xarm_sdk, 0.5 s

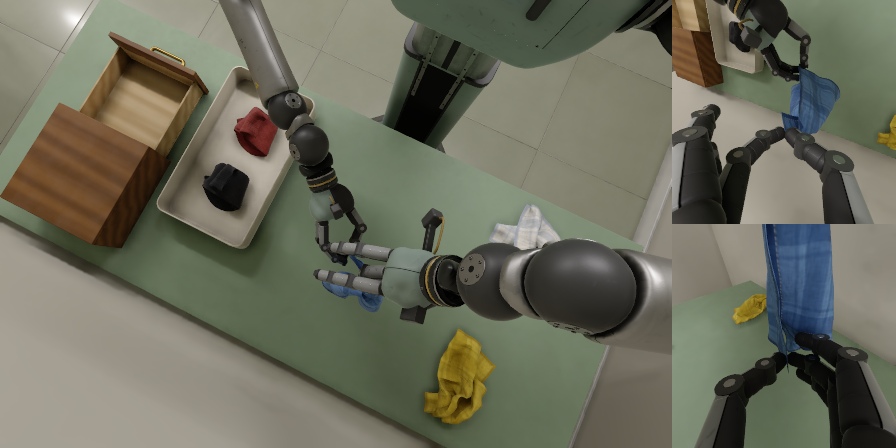R 448 -6 993, 58 68 -45, 78 -63 6, 0, tips 0 -6 142, 23 21 147, 0 11 144, -23 21 147. L 488 49 1198, 20 -39 -90, -8 91 -41, 0, tips 0 10 145, 23 -78 145, 0 -5 147, -23 -87 142. Base. Camera 508 -5 1783, -12 -6 -99, -46 89 0
right.set_servo_cartesian([447.9, -6.4, 993.0, 172.4, -63.2, 57.7])
right.set_gripper_position(0)
right.move_thumb(0.0, -6.0, 142.3)
right.move_index(23.0, 21.1, 146.7)
right.move_middle(0.0, 11.0, 143.9)
right.move_ring(-23.0, 20.9, 146.8)
left.set_servo_cartesian([487.7, 49.2, 1198.1, -155.5, 9.0, -171.0])
left.set_gripper_position(0)
left.move_thumb(0.0, 10.1, 145.1)
left.move_index(23.0, -77.9, 145.2)
left.move_middle(0.0, -5.4, 147.5)
left.move_ring(-23.0, -86.6, 141.6)
base.move(0.0, 0.0, 0.0)

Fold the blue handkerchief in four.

right.set_servo_cartesian([441.6, -25.5, 1002.8, 166.3, -55.9, 67.3])
right.move_thumb(0.0, 3.7, 137.7)
right.move_index(23.0, 21.6, 146.6)
right.move_middle(0.0, -3.9, 137.3)
right.move_ring(-23.0, 20.8, 146.8)
left.set_servo_cartesian([475.7, 70.0, 1189.6, -154.2, 6.5, -161.5])
left.move_thumb(0.0, -17.8, 127.9)
left.move_index(23.0, -77.8, 145.3)
left.move_middle(0.0, 36.5, 115.8)
left.move_ring(-23.0, -89.0, 139.3)
base.move(-0.1, 0.0, 0.0)
